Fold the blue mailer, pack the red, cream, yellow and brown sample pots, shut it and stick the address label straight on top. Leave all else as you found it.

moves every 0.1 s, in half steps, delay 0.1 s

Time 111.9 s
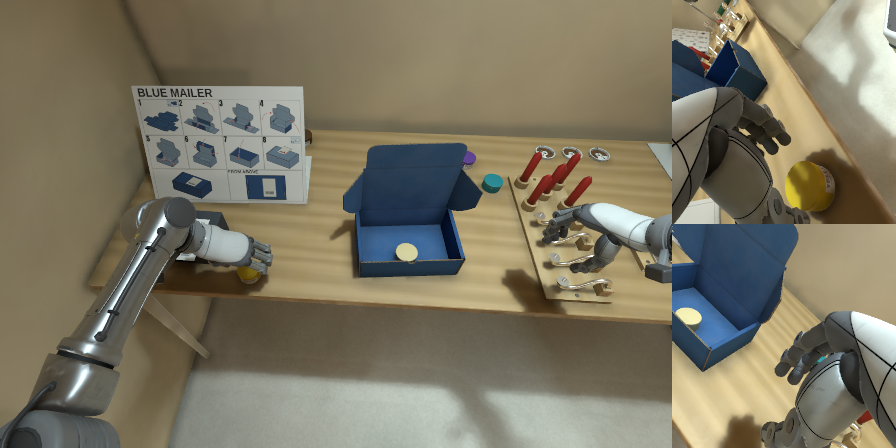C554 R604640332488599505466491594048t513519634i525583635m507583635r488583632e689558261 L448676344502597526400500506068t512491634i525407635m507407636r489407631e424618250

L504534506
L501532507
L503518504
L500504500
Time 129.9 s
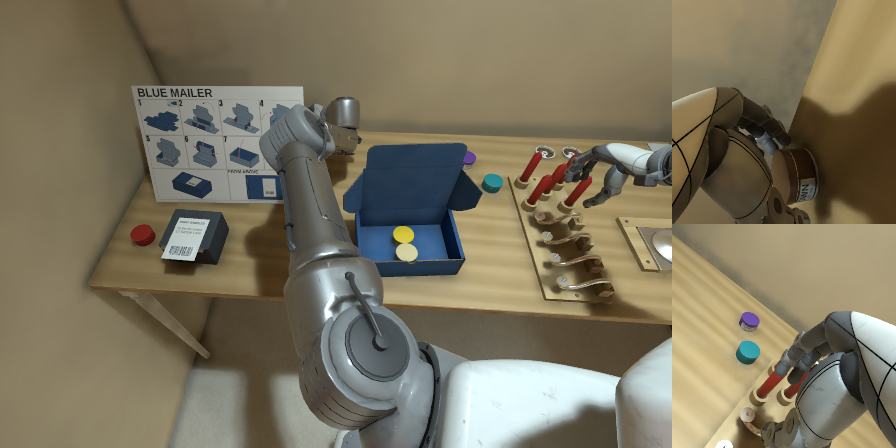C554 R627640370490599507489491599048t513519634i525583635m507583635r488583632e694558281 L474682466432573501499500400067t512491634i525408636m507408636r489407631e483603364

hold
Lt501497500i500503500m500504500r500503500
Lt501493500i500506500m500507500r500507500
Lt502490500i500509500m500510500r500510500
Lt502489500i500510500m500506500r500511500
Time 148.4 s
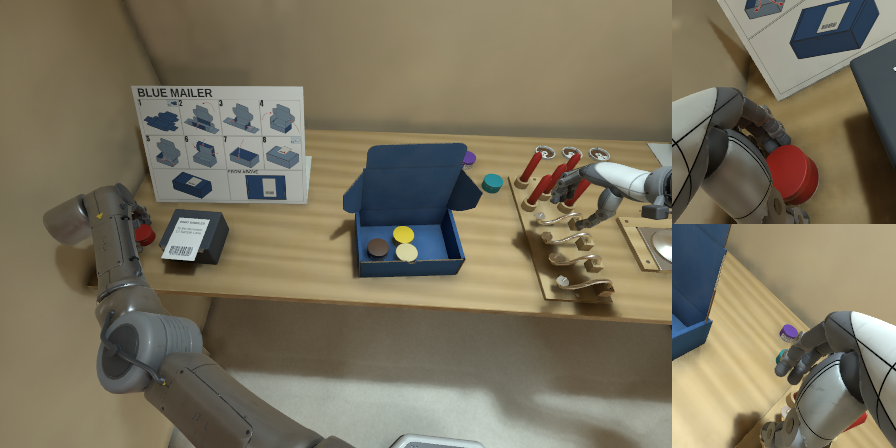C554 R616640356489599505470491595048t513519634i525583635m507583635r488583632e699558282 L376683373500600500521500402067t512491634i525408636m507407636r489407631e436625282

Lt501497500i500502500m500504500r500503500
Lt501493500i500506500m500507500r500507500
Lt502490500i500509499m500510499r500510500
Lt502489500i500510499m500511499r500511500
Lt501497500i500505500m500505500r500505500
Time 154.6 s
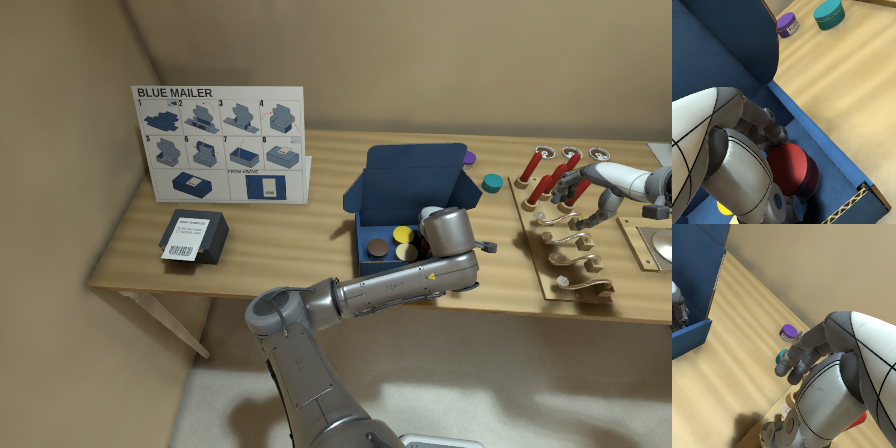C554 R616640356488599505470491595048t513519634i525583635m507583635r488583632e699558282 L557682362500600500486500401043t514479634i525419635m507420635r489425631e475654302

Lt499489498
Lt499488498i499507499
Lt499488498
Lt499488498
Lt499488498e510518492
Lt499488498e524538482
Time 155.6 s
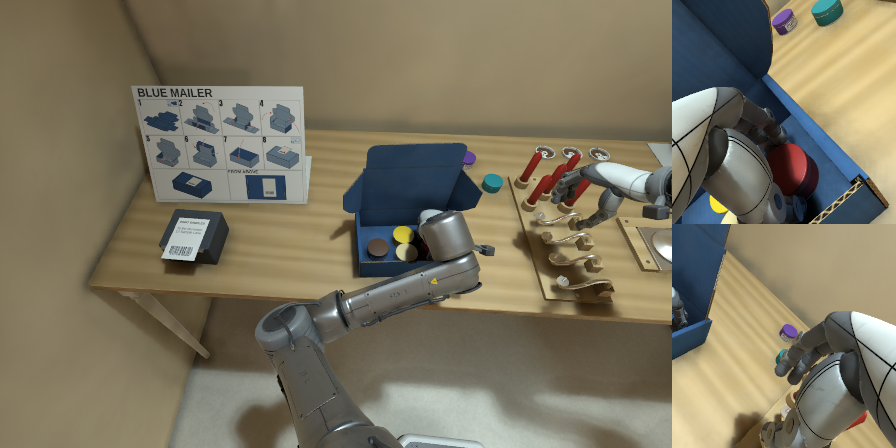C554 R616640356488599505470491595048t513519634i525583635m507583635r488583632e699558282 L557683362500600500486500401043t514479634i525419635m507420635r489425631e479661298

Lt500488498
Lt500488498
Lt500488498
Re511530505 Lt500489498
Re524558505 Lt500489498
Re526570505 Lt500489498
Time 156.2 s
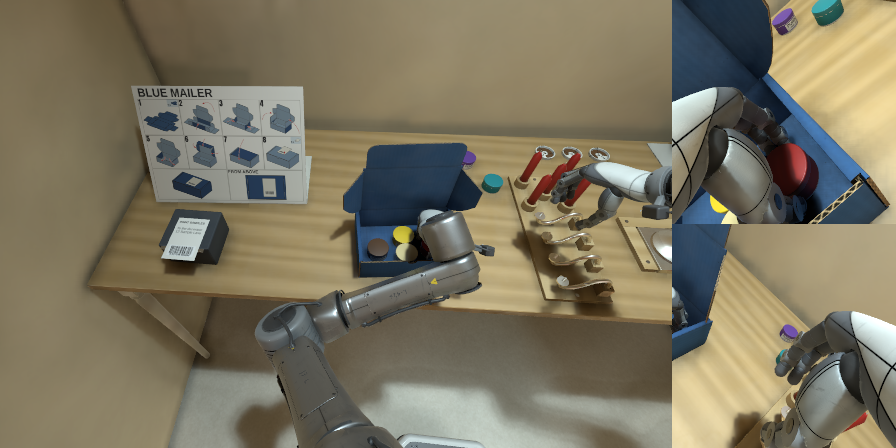C554 R616640356488599505470492595048t513519634i525583635m507583635r488583632e702564282 L557683362500600500486500401043t514479634i525419635m507420635r489425631e479661298

Re524570505 Lt500488498
Re519574507 Lt500488498
Re514578509 Lt500488498
Re512580508 Lt500488498
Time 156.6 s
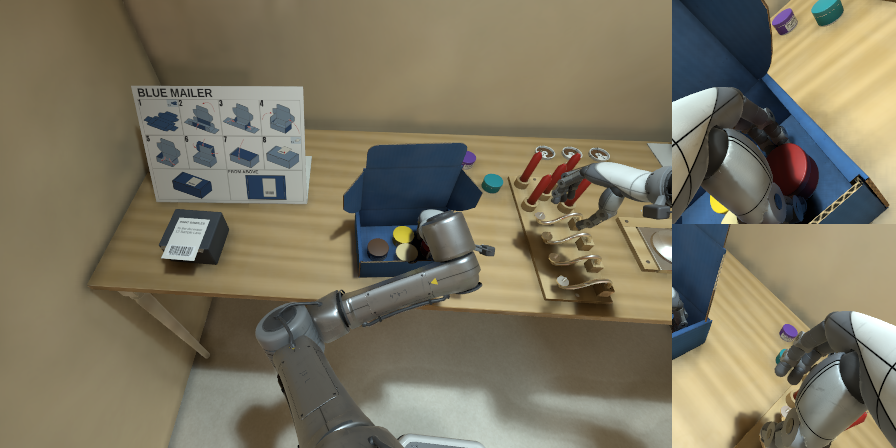C554 R616639356489599505470492595048t513519634i525583635m507583635r488583632e706580283 L557683362500600500486500401043t514479634i525419635m507420635r489425631e479661298

Re507582508 L498500499t500488498
Re500584509 Lt500488498
Re498588510 Lt500488498
Re495590506 Lt500488498
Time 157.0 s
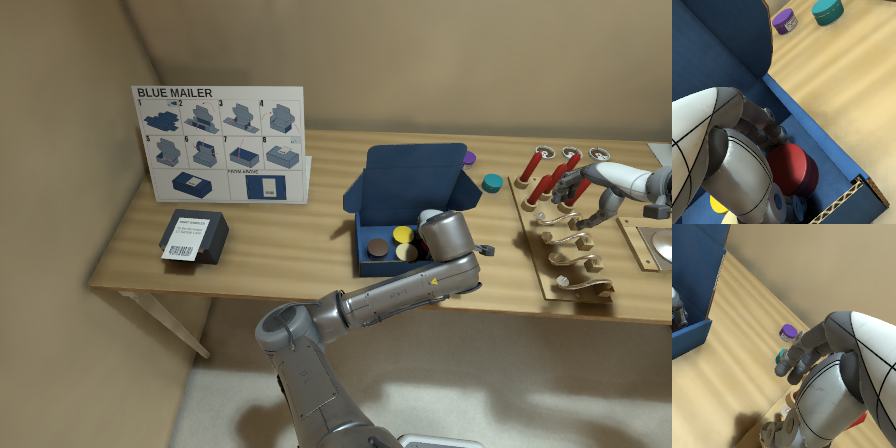C554 R616639356488599505470491595048t513519634i525583635m507583635r488583632e708598284 L557683362500600500486500401043t514479634i525419635m507420635r489425631e478661298

Re488596508 Lt500489498
Re482582510 Lt500489498
Lt500489498
Lt500488498i499508499
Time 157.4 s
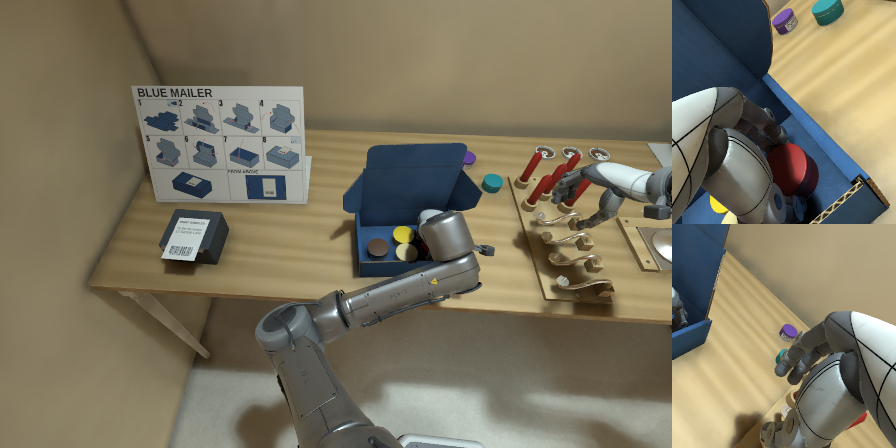C554 R616640356488599505470491595048t513519634i525583635m507583635r488583632e706613285 L557683362500600500486500401043t514479634i525419635m507420635r489425631e478661298

Lt500488498
Lt500488498
Rt500499500r500501500 Lt500488498
Rt499496500i500504500m500504500r500504500 Lt500494499i500503499m500502499
Rt499493500i500507500m500507500r500507500 Lt500501500i500499500m500499500
Lr500499500
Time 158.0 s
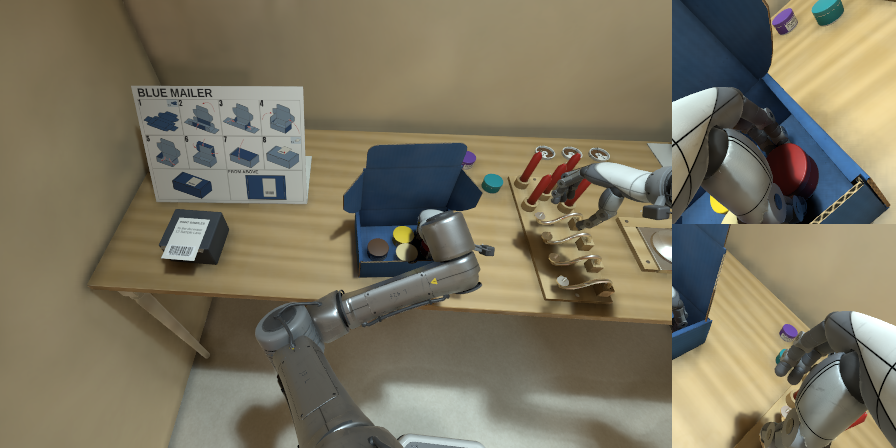C554 R616640356488599505470491595052t513517634i525585635m507585635r488586632e705612285 L557683362500600500486500401044t514480634i525419635m507420635r489425631e478661298

Lt500501500i500499500m500499500
Li500499500m500499500r500498500
Lt500501500i500498500m500498500r500498500
Lt499505500i500495500m500495500r500494500
Lt499508500i500492500m500492500r500488500
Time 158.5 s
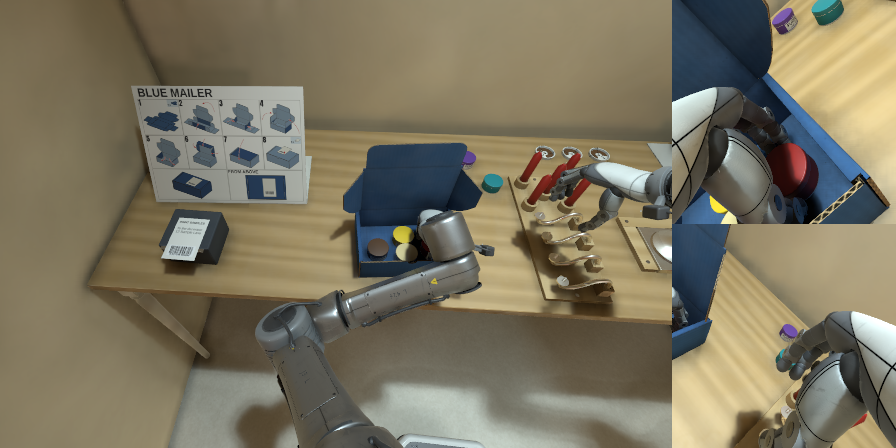C554 R616640356488599505470491595062t512512634i525590635m507590635r488590632e705612285 L557683362500600500486500401048t513481634i525416635m507417635r489422631e478661298

Lt499507500m500493500r500487500
hold
Lm499498500
hold
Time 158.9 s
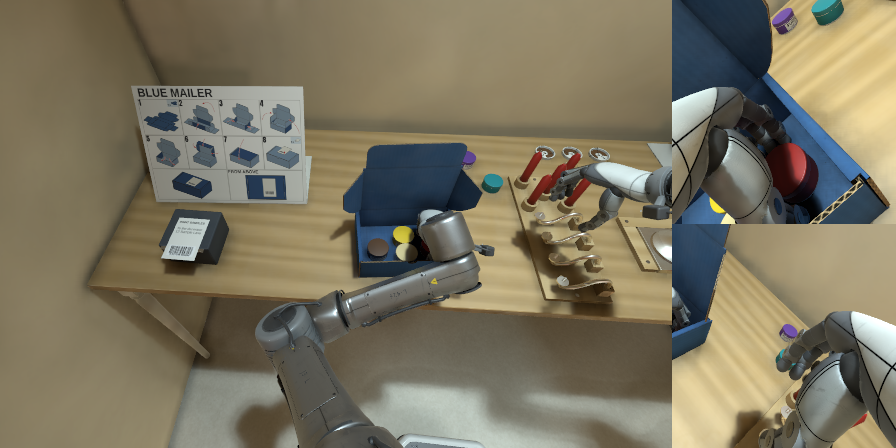C554 R616640356488599505470491595062t512512634i525590635m507590635r488590632e705612285 L557683362500600500486500401063t512489634i525409635m507409635r489409632e478661298

R473488492506502501500 L499468497
R430472485518506499500 L499422497
R399460480524510500500 L489396495500504500500
R391458478527512499500 L473396492500510500500
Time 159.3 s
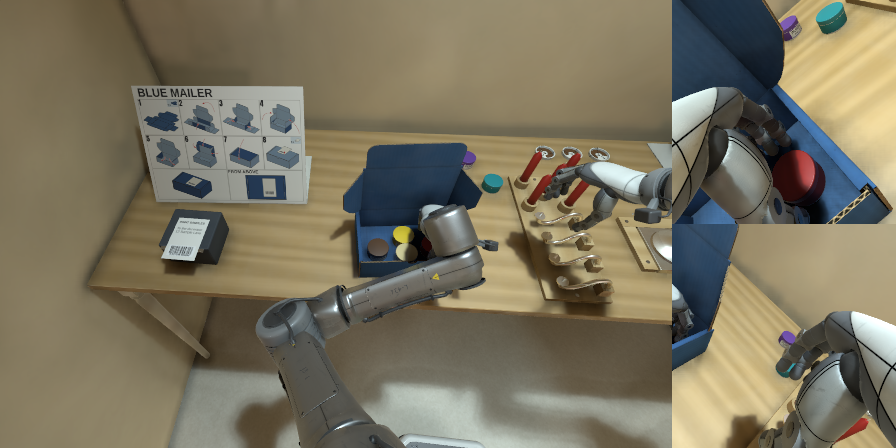C554 R604635354489598516474481595062t512512634i525590635m507590635r488590632e697615293 L556669362500600501485501401064t512489634i525409635m506409635r489408632e479656303

R392460477527510499500 L440420483500518500500
R394460477526510501500 L402456470498530499500
R393460484526510501500 L378480464498538499500
R393462493524510500500 L373486461500538500500
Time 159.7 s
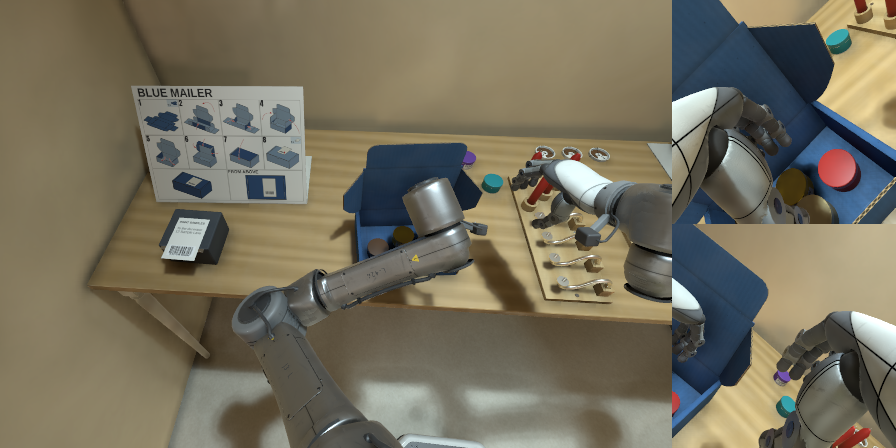C554 R584627351490594534481465592062t512512634i525590635m507590635r488590632e675617308 L541659358500600500469500405064t512489634i525409635m506409635r489408632e460649295

R398464506520510500500e387478549 L374488462500538500500
R404466522515510500500 L374488462500538500500
R409466535513512500500 L379484466506532492500
R413468546511512501500 L390478471518524480500
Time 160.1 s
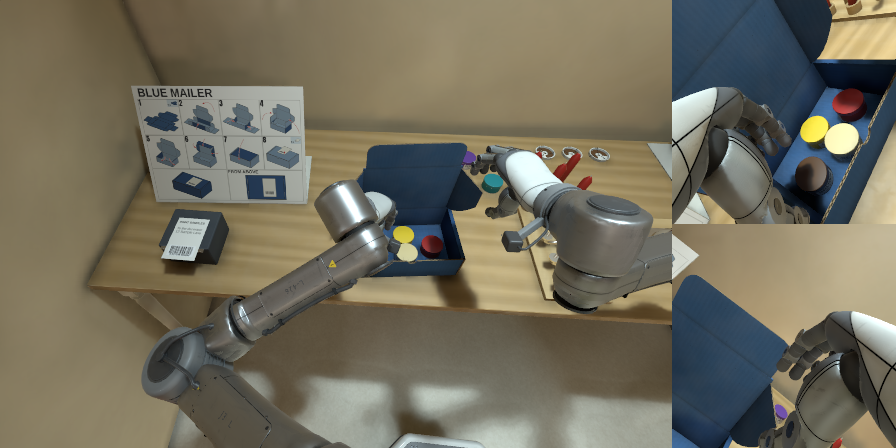C554 R559618356494588548489452587062t512512634i525590635m507590635r488590632e650612317 L511656349503600503442504419064t512489634i525409635m506409635r489408632e435639271

R419470555508510502500e409466515 L412474481528510469500
R426474561506508501500e419468509 L440474492534496460500
R441486565506508501500e432478504 L462478500538488456500e520586399
R457500568505506503500e449488501 L472480503538482456500e542602414
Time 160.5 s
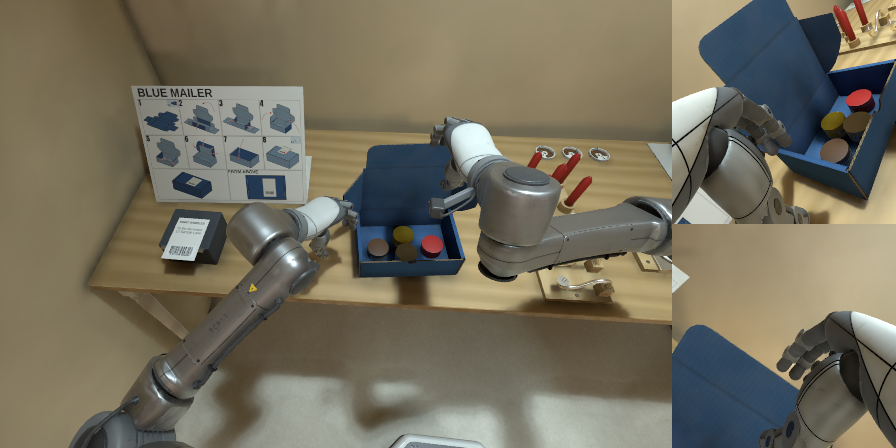C554 R543613369499585552496448585062t512512634i525590635m507590635r488590632e632605319 L498650348530592526447539425064t512489634i525409635m506409635r489408632e431647245

R474516565 L477482503536480455500e557604425
R492532556 L480482504537482453500
R502548538 L482482505539482454500
R506560520 L484484506538480456500
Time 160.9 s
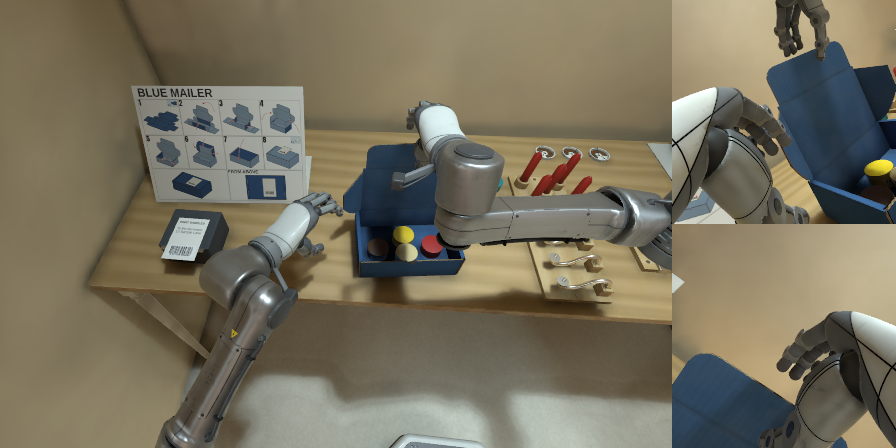C554 R538619381499585553497447585062t512512634i525590635m507590635r488590632e627607319 L494646351550570551472569433064t512489634i525409635m506409635r489408632e444667230

R506546507 L488490503527484466500
R504522502 L496494500512492484500
hold
L501500498
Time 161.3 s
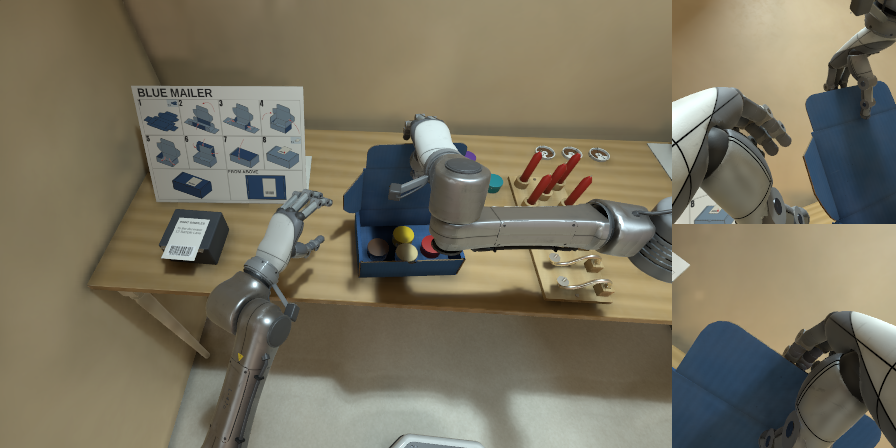C554 R539626383498585553497447585062t512512634i525590635m507590635r488590632e627611319 L492643352557551565492582443064t512489634i525409635m506409635r489408632e452675226

R503498497
hold
hold
L503496497
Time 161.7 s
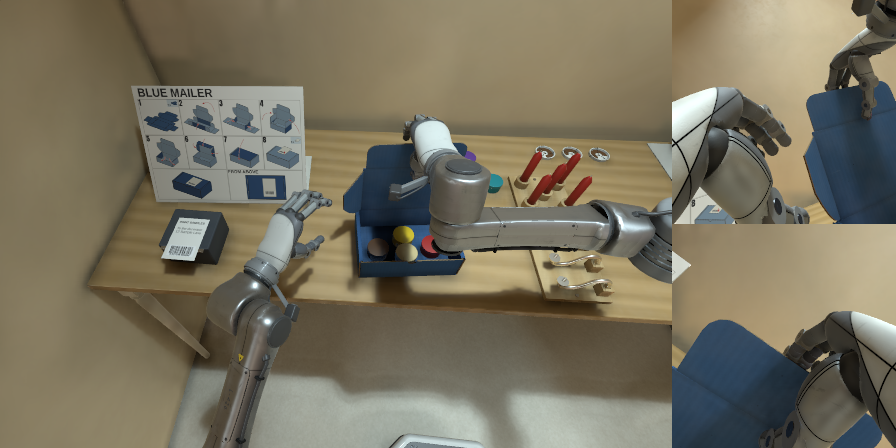C554 R539627383498585553497447585062t512512634i525590635m507590635r488590632e628612319 L492643352557551565492582443064t512489634i525409635m506409635r489408632e452675226

R505496498 L505496498
L505496498
hold
hold
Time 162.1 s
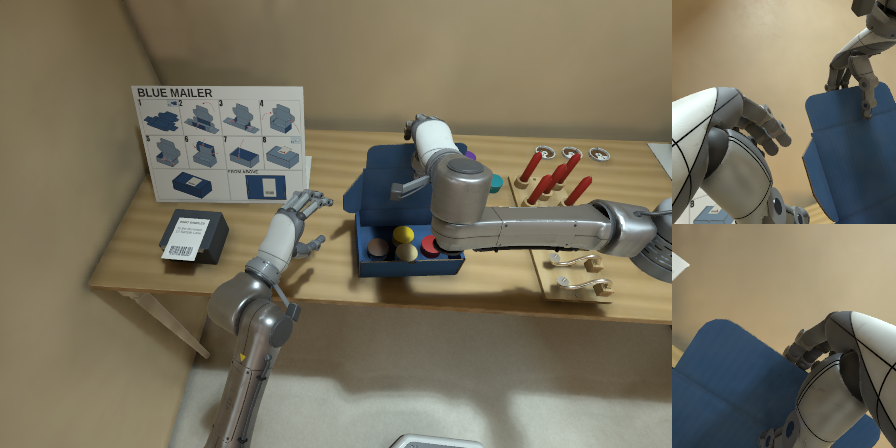C554 R539626383498585553497447585062t512512634i525590635m507590635r488590632e628612319 L493643352557551565492582443064t512489634i525409635m506409635r489408632e453675227

R501498498504502500500
R502504496524502500500e501510498
R501512494543500502500
R501518494552500502500
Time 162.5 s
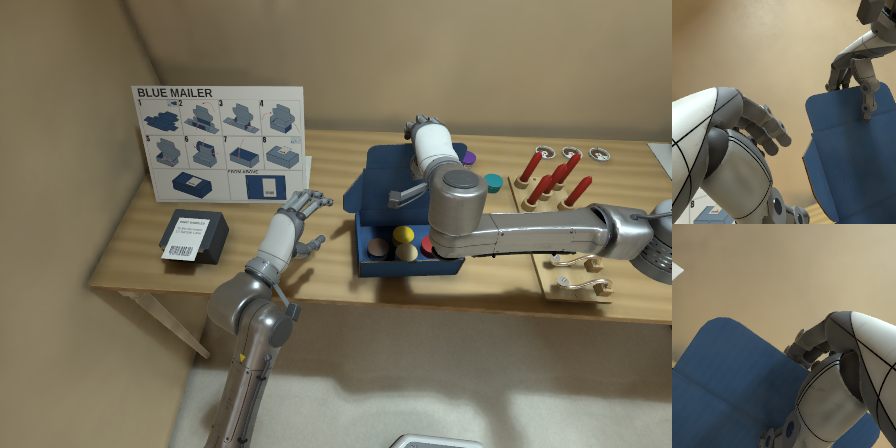C554 R539627383498571570498430571062t512512634i525590635m507590635r488590632e629614318 L493643352557551565492582443064t512489634i525409635m506409635r489408632e453675227

R501520494555500501500e496534494
R502524496556500502500e492528494
R501528498554500503500
R500538500541500501500
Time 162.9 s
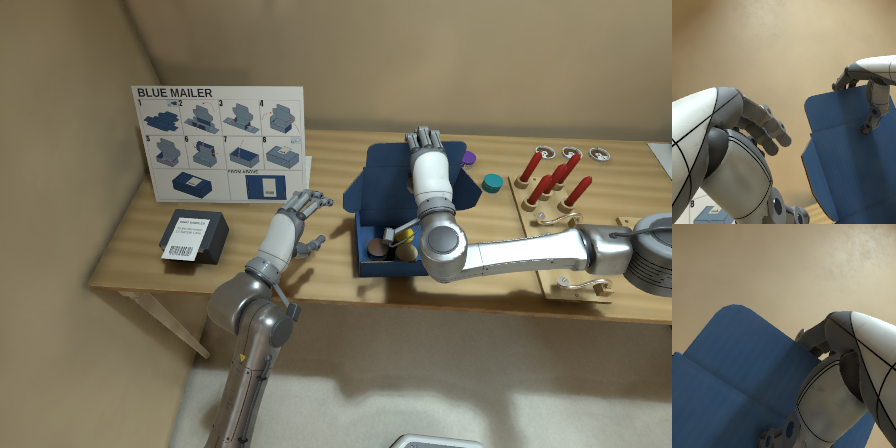C554 R539630383498542591499409542063t512512634i525593635m507590635r488590632e627621317 L493643352557551565492582443064t512489634i525409635m506409635r489408632e453675227

R500552504531500499500
R503562503533498500500i500491501
R503558499535498501500i500487502
R501508483516500499500i500489501e491508496
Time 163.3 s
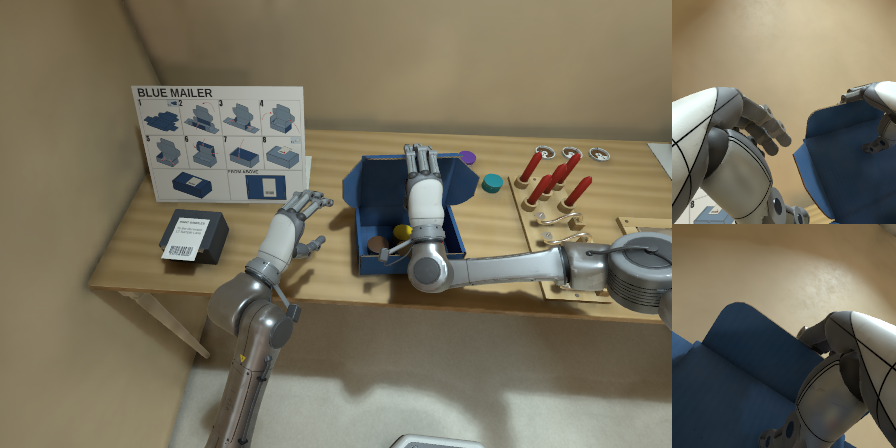C554 R539640383497519598500402519064t512512634i525592635m507591635r488591632e623630314 L493643352557551565492582443064t512489634i525409635m506409635r489408632e453676227

R503460470492500498500i500492501e513474510
R503438455474500499500e526464514
R504438444465500499500e525468512
R503438435461502498500i500500499e518472508
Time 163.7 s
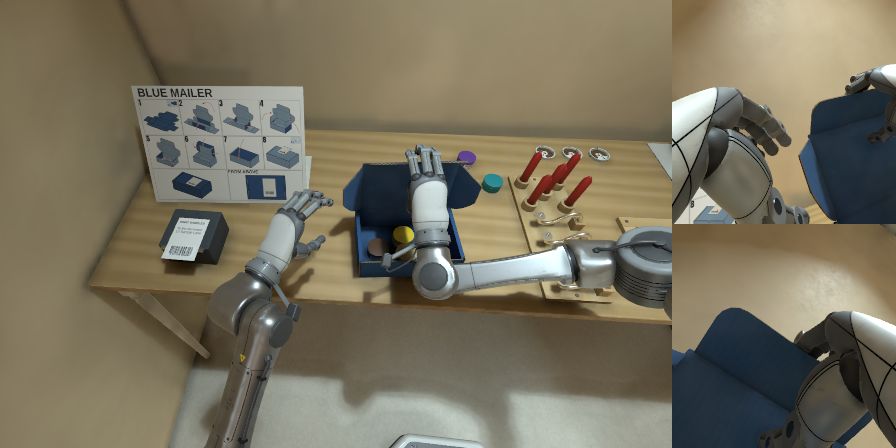C554 R539629373497537593499407537060t512512634i525585636m507590635r488591632e628624316 L493643352557551565492582443064t512489634i525409635m506409635r489408632e453676227

R503444435463502498500i500504499e508478506
R504464458477500498500i500505500
Ri500504500
hold
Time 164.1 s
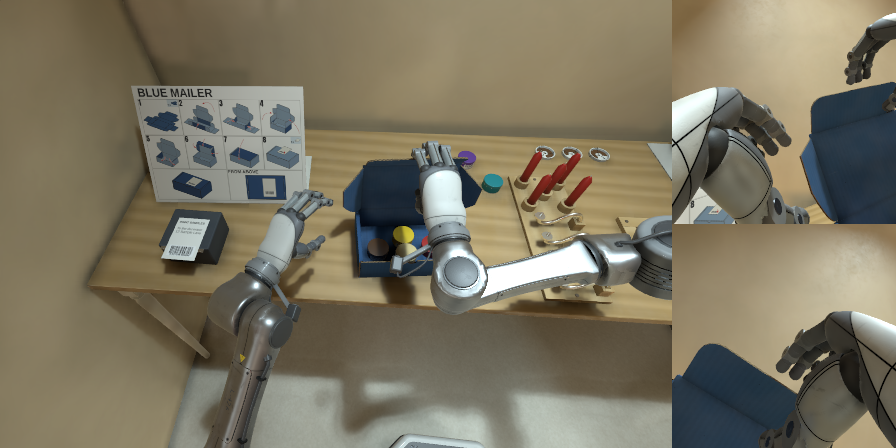C554 R540623365497550586498414550062t512512634i525589636m507590635r488591632e630620317 L493643352557551565492582443064t512489634i525409635m506409635r489408632e453676227

hold
hold
hold
R534504485481488507500t501503500i500496500m500497500r500497500 L501488503485504504500t501496500i500504500m500503500r500503500
R566510471461474513500t501505500i500495500m500495500r500495500e613512493 L499480511471506506500t501494500i500505500m500505500r500505500
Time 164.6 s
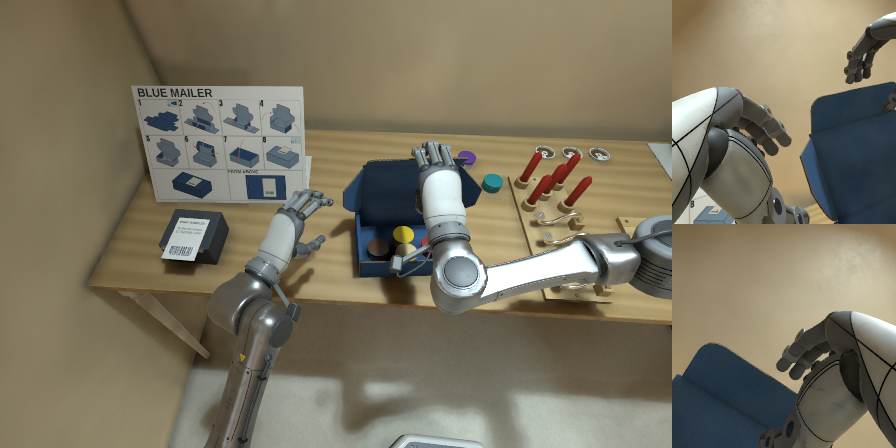C554 R540624365496551586498414551062t512512634i525590635m507590635r488591632e634621317 L493643352557552564492581442064t512489634i525409635m506409635r489408632e451674229

R584510466455468517500i500495500r500495500e639508485 L502476514464506507500i500505500r500505500
R582512465455466517500t501504500i500495500m500495500r500495500e638506473 L502476514463504509500t501496500i500505500m500505500r500505500
R578514465453466516500t501504500m500496500r500496500e637502462 L498478514463504509500t501496500i500505500m500505500r500505500
R578514465453468516500t500501500i500499500m500500501e636490453 L497478516464506507500
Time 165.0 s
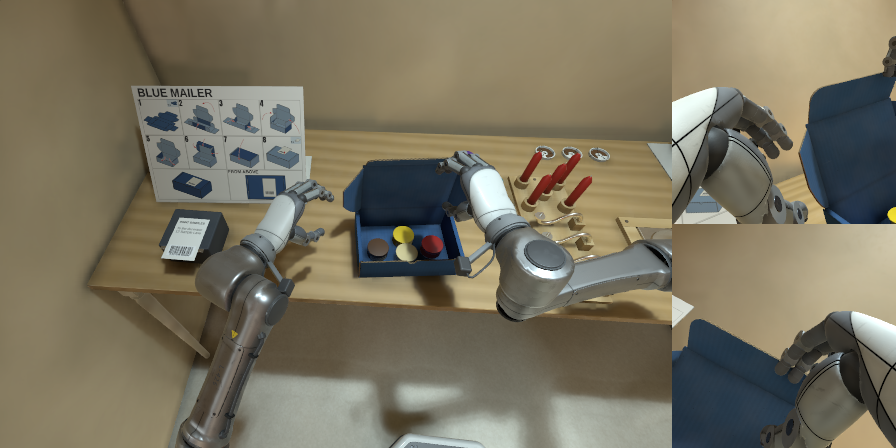C554 R558628356468577555489439578049t513518634i525582635m506583635r488584632e664623311 L492639355555572542484559421050t513482634i525417635m506416635r489416632e441662241

R579514468453468516500t500507499i500496499m500499500 L501480522464506507500t500497500m500501500
R580516475456468515500t500501500i500499500m500499500 L502484529464506507500t500491499i499505499m500502499
R589516499461472513500t500502500i500499500 L501490536471504506500t500499500i500501500m500501500
R597514529469478510500t500499500m500499500e601448434 L500496542478502505500t500497500i500503500m500502500
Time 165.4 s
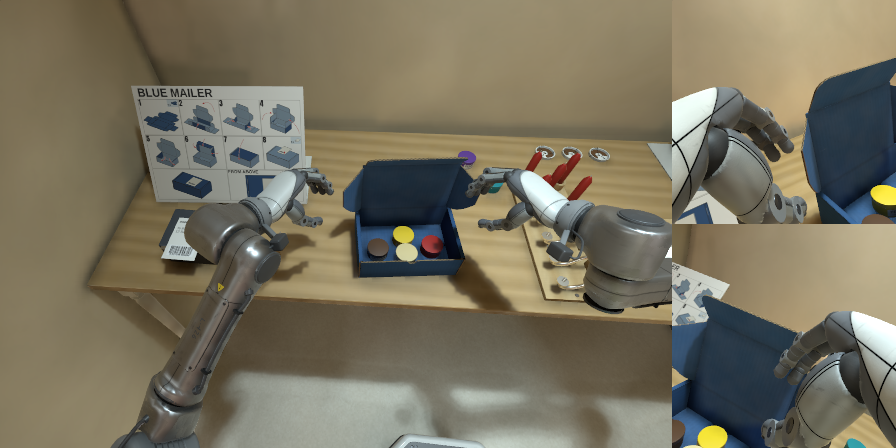C554 R574633351451585520475465590045t514521634i525581635m506582635r488582632e691617298 L492637361553583519478535409040t514476633i525421635m506419635r489418632e433647255

R587510560483488508500i500501500e565450455 L502504547488502503500t499504501i500498501m500500501
R567510579t500499500 L504510553
R534518588 L507516552499500502500i500498500
R508524587 L514516546t500501500
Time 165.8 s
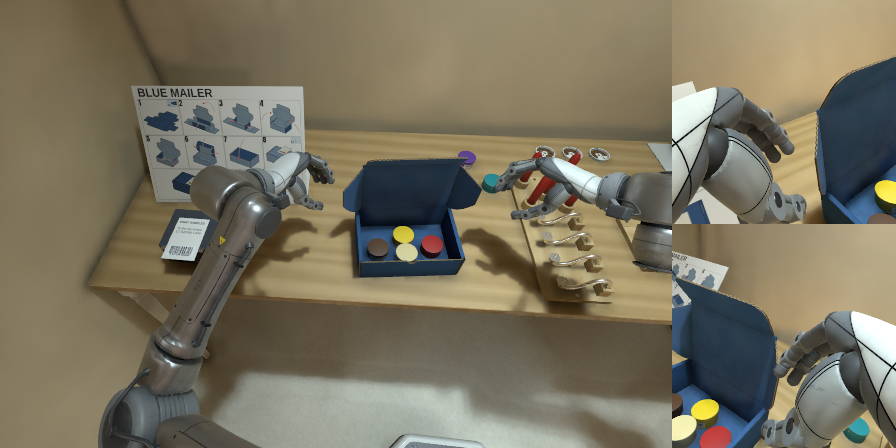C554 R587635363447584510471471591045t514520634i525581635m506582635r488582632e699610293 L493639371552584513476529407044t514479634i525419636m506419636r489418632e436643266

R487524580 L523514537
R475522568 L531510528
R457518542 L538506518
R445512519 L541504508
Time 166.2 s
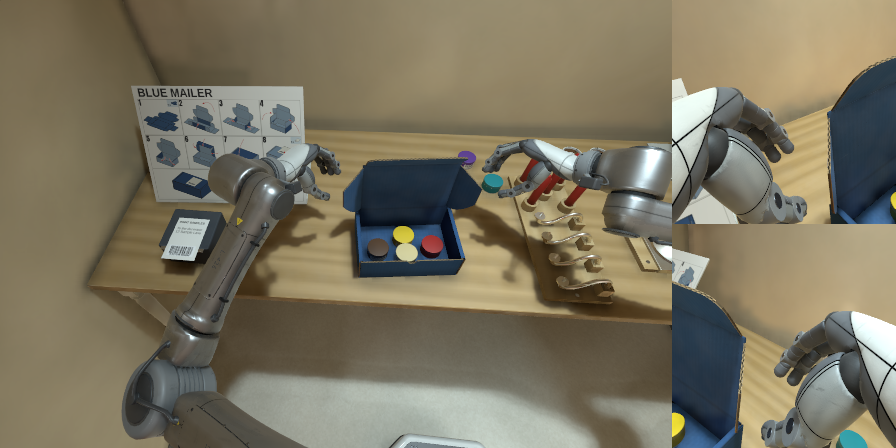C554 R584641380447584510471471591045t514520634i525582635m506582635r488582632e689613300 L498642379552585513476529407045t514480634i525419635m506419636r489418632e440645273

R461506504 L528500502
hold
R501498498
hold
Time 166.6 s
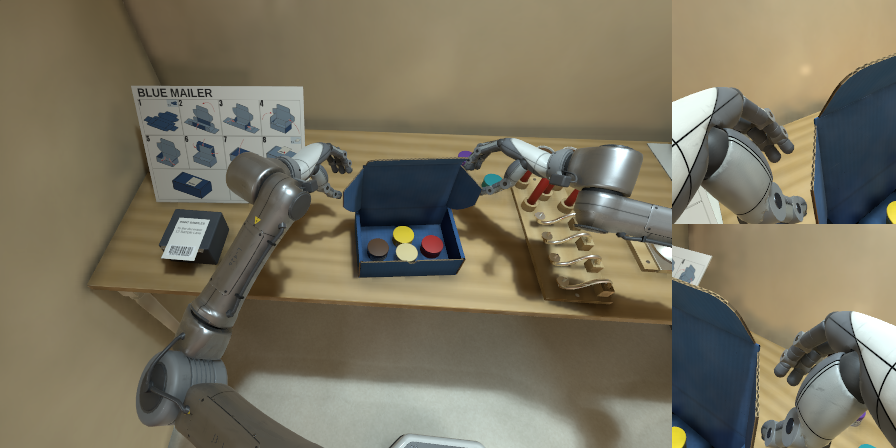C554 R577642381447584511471471591045t514520634i525582635m506582635r488582632e685615303 L502643380552585513476529407045t514480634i525419635m506419636r489418632e441646275

hold
hold
R499498497 L499500497
R499500497
hold
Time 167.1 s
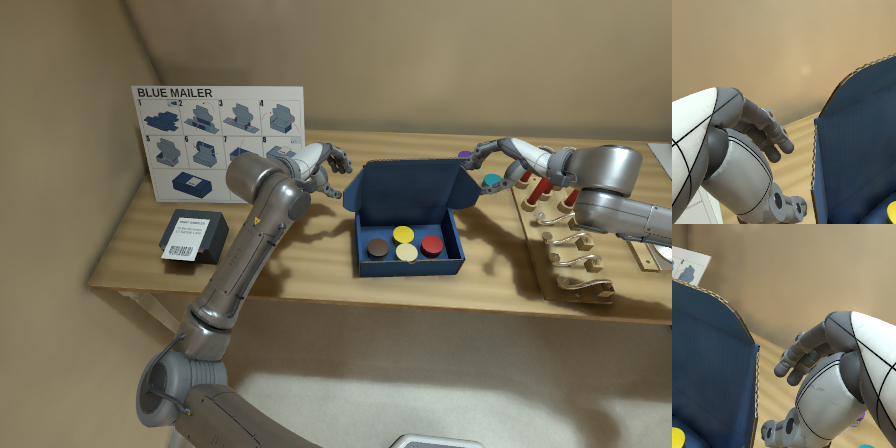C554 R577642381447584511471471591045t514520634i525582635m506582635r488582632e685616303 L502643380552585513476529407045t514480634i525419635m506419636r489418632e441646275

hold
L501498498
hold
R491498500e490492508 L513496501
R472498504 L531498503
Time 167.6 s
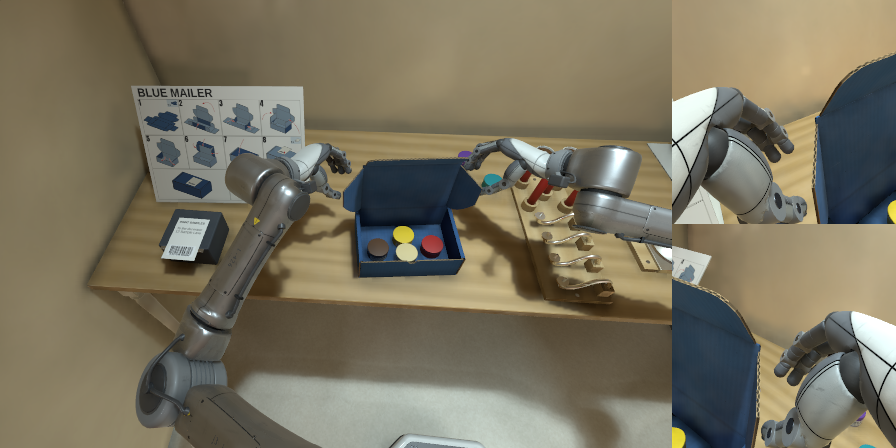C554 R575643382447584511471471591045t514520634i525582635m506582635r488582632e684615303 L504643380552585513476529407045t514480634i525419635m506419636r489418632e442646275

R461498499 L544498500
R460500486 L548498491
R469502472505498503500 L541502477505502498500
R480510462517496506500 L529508465515502496500
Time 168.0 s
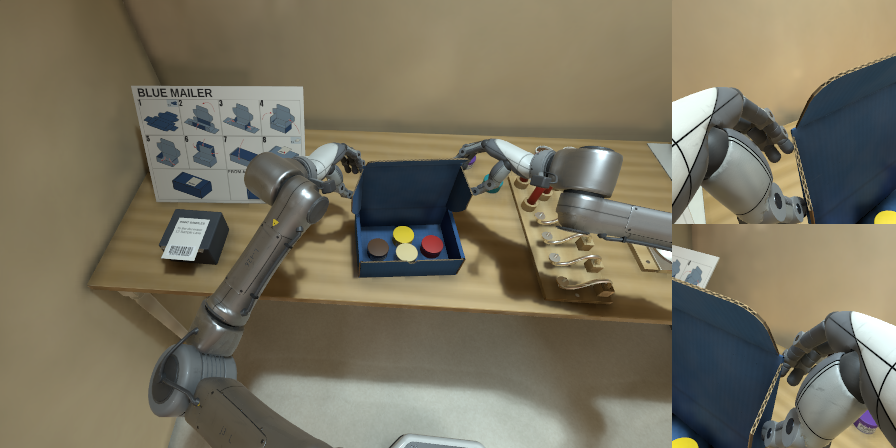C554 R567643379447584513470467590046t514520634i525582635m506582635r488582632e679618306 L512644378552584515476532408045t513481634i525419635m506419636r489418632e444649277

R491520458528494511500 L518518460526504492500
R497530459532494512500 L510528459533508491500e515568430
R502538463532492512500 L502538461533508491500
R503542469525490512500t500501501 L500542467527510490500
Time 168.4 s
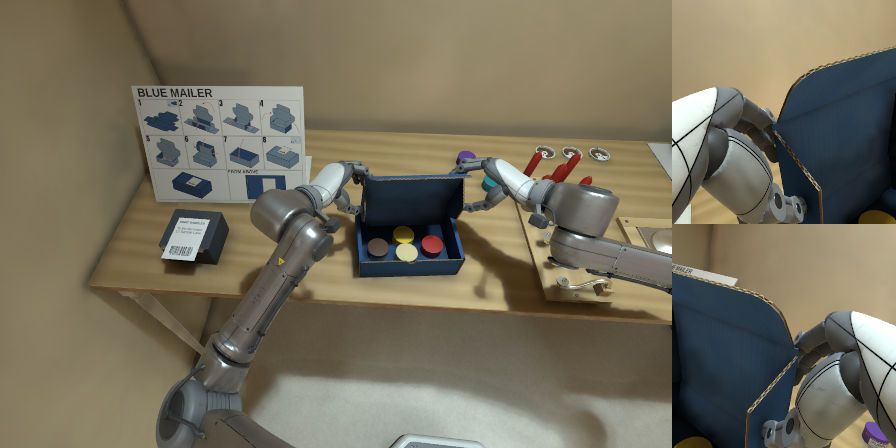C554 R566648372440576526470448580046t514520634i525583635m506582635r488582632e680639296 L514649371558576529474551418045t514480634i525418635m506419636r489418632e446661262

R504546473522490510500i500498500 L500544471522512490500
R504548478520488509500t500503500m500499500r500497500 L499546478519512491500
R504546482516488509500t500506499i500497500r500495500 L499546482517510492500
R503544488510492507500t500504499 L500542487513508495500i500502500
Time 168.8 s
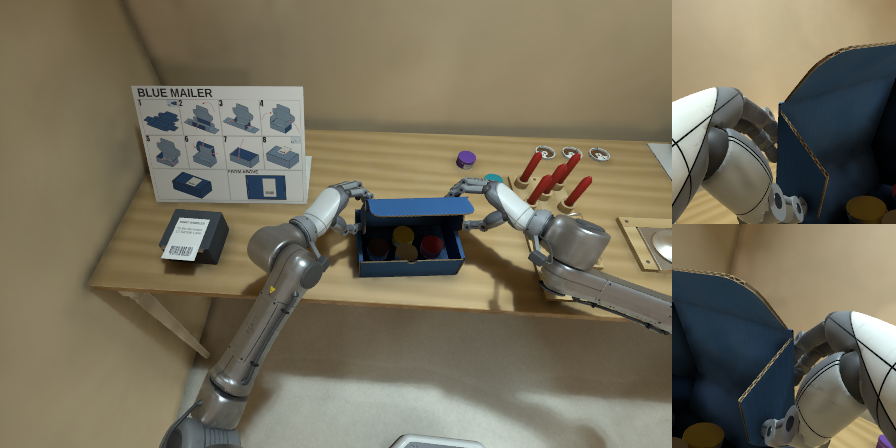C554 R567657367433568531467436569044t514522634i525583635m506581635r488580632e680655286 L514658366565568535471564429046t514480634i525417635m506419636r489418632e446665252

R502532492507496503500m500498500r500496500 L502530492508506497500i500503500
R502516496504498502500t500501500 L500516496
Rt500499500m500499500 L501506498t500501500
R503504499 Li499504500
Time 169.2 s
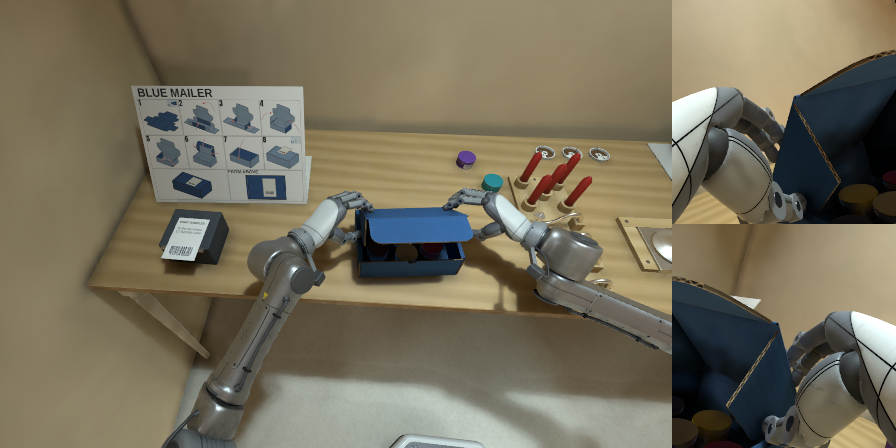C554 R567661366432565532467433566041t514523634i525582635m506580635r488576632e678660282 L514661365567565536471567432043t514477634i525417636m506419636r489418632e445665250

Ri499498500
R507482494t499498500i499499500m500501500r500501500 Lt499504500
R518446489t499494500i500503500m500505500r500507500 Li499504499
R519410482496506494500t498490500i500508500m500510500r500513500e543420535 Lt499505500
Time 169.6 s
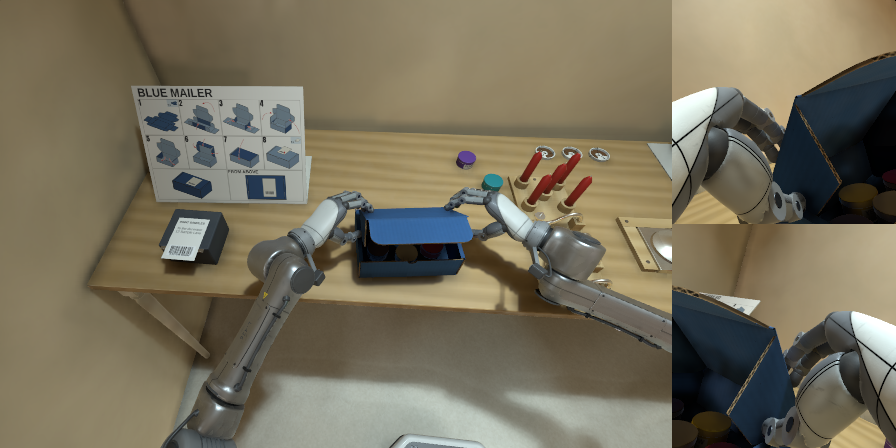C554 R568656366432566532467433566045t514521634i525582635m506581635r488578632e681657283 L514662365567565536471567432043t514477633i525418636m506419636r489418632e445665250

R509388480489518482500t498490500i500509500m500510500r500513500 Lt499506501
R492384479482528472500r500509500
R476396476477532468500 Lt499506501i500504500
R461422471477536465500 Lt499507501
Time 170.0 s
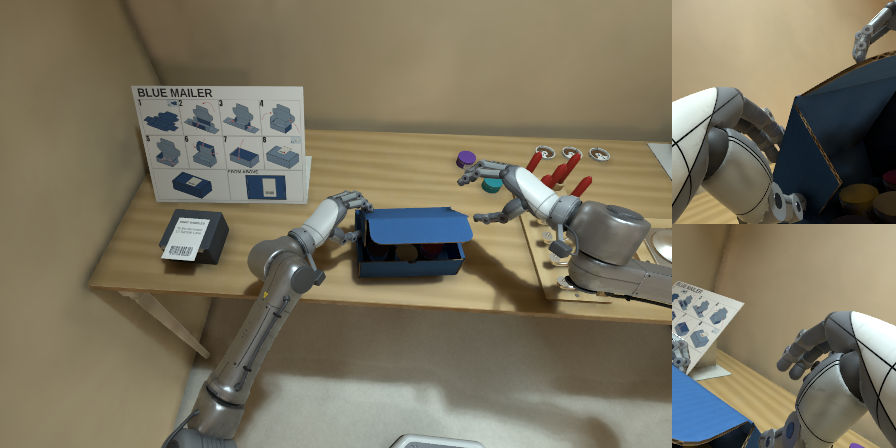C554 R568634361450580534470447580064t512511634i525591635m506591635r488591632e683630299 L514661365567565536470567432043t514477634i524418635m506419636r489418632e445665250

R443456467475536464500e390388590
R426484464475536464500e364406580 Lt499508501i500505499
R418496462475536464500
R417504470476532467500 Lt499508501
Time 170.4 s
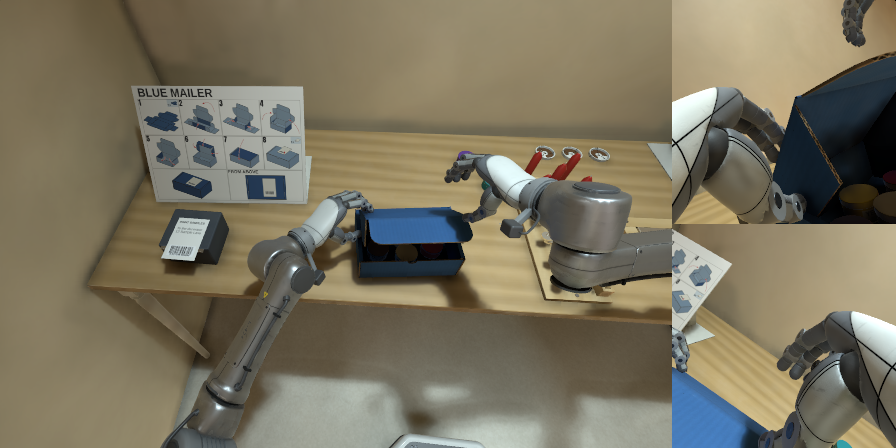C554 R555629354480594527484469594065t512511634i525591635m506591635r488591632e656610316 L514661365567565536471567432043t514478634i525419635m506419636r489418632e445665250

R417516484479526475500 Lt499509501
R427528495482520481500
R441534499486514487500e411486503 Lt498510500
R461538499494508493500e445478501
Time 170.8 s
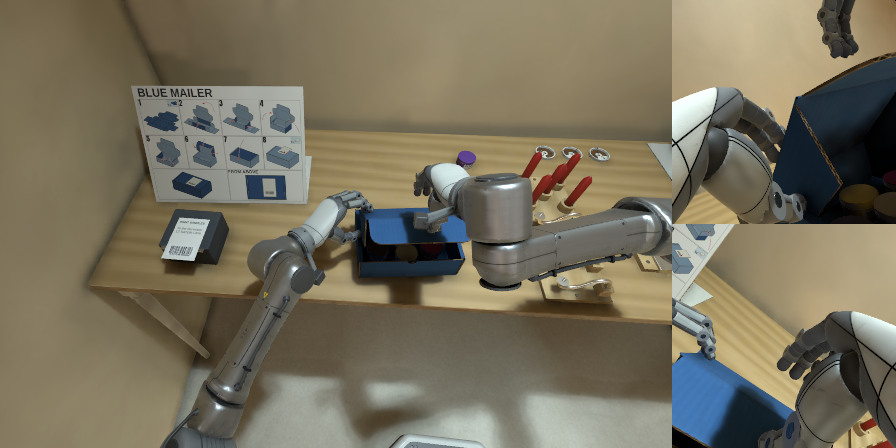C554 R539636352499599515496485599065t512510634i525591635m506591635r488591632e630604319 L514661365567565536471567432043t514478634i525419635m506419636r489418632e445665250

R482544501503502499500e478490501
R497546505508500502500e498512499 Lt498511501
R500546513510500502500e501524498
R500542520511500501500
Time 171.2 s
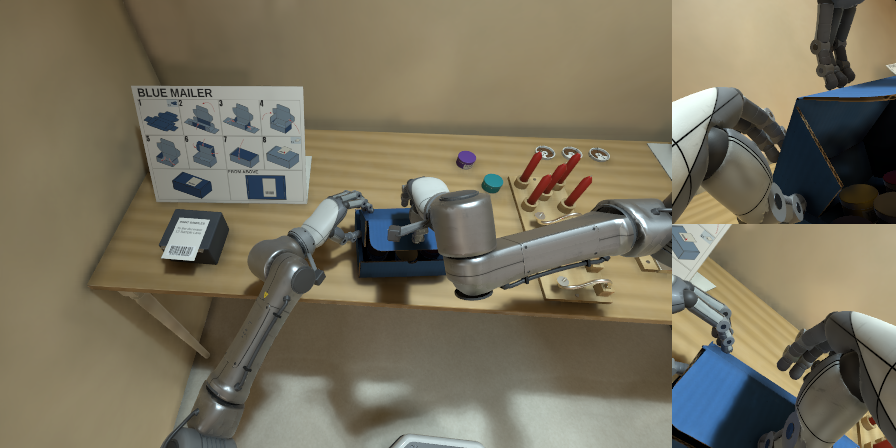C554 R537646354500598520497480598068t512507634i525591635m506591635r488591632e628605319 L514661365567565536470567432043t514478634i525420635m506419636r489418632e445665250

R500542524511500501500t501503500 Lt498511501
R502532521508500502500t501505500 Lt498512501
Rt501507500 Li500502500
Rt501507501 Lt498513501i500501500
